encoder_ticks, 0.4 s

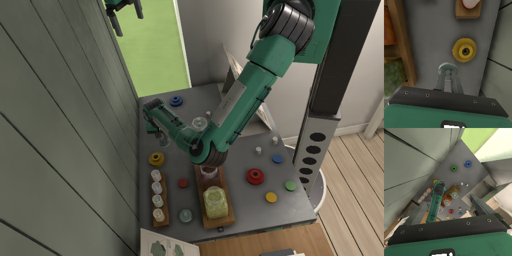R joints 120 -13 -110 57 129 -86 75, 593 188 613, 0 0 -100, -20 -98 0, 110. L joints 31 39 -55 87 47 -79 -37, 547 281 87, 1 0 -100, 97 26 1, 15. Torso joints 890. Base. Camera 63 951 1062, 29 -59 -75, -95 -30 -13
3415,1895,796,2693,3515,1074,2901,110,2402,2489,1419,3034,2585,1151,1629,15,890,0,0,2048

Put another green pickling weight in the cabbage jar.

3415,1896,796,2694,3515,1073,2901,110,2320,2677,1451,3244,2642,1158,1671,8,890,0,0,2048
